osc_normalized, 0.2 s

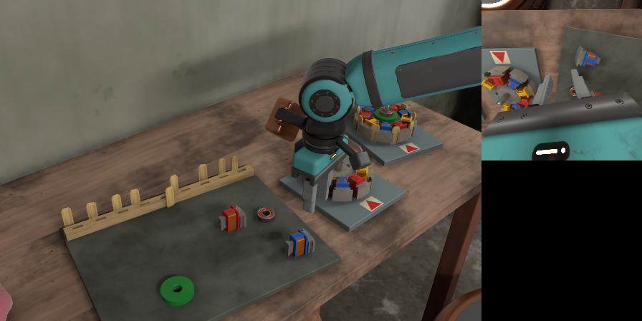R 519 -255 96, 0 -1 -100, 80 59 -1, 37. Camera 855 439 710, -22 -79 -57, -96 26 0

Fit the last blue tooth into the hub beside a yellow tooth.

[0.118, 0.111, -0.040, 0.011, 0.004, -0.213, 0.33]
